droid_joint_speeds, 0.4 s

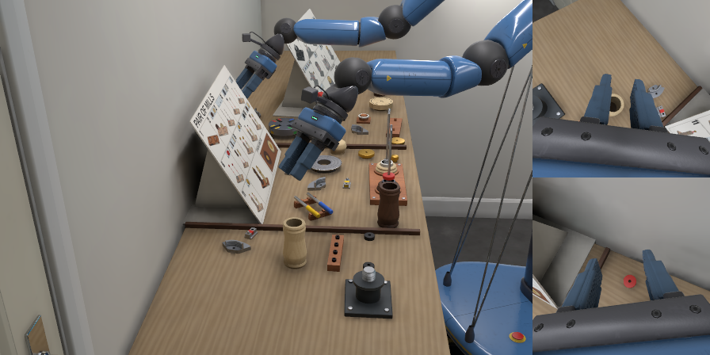R joints 20 40 53 26 -55 141, 780 -381 968, 69 14 -71, 19 -98 0, 54. L joints 6 47 53 -12 -56 -162, 834 340 1044, 66 25 -71, 36 -93 0, 27. Torso joints 739. Base. Camera 1161 1468 1614, -21 -87 -45, -97 25 -4

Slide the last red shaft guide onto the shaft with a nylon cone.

[0.00, 0.00, 0.04, -0.01, -0.03, 0.02, 0.43, 0.00, 0.01, 0.01, 0.00, -0.03, -0.01, 0.71, -0.062, 0.000, 0.000, 0.000]
